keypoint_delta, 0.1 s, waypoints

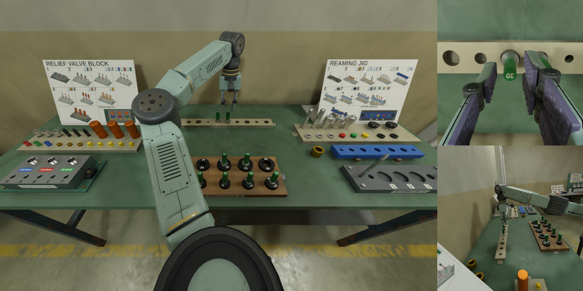R 46 364 595, 0 100 -1, -100 0 0, 29. Base. Head 0 46. Camera 475, 0 72 69, 100 0 0

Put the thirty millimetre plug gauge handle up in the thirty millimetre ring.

R502501512498500504498500504 B500500500 E497500
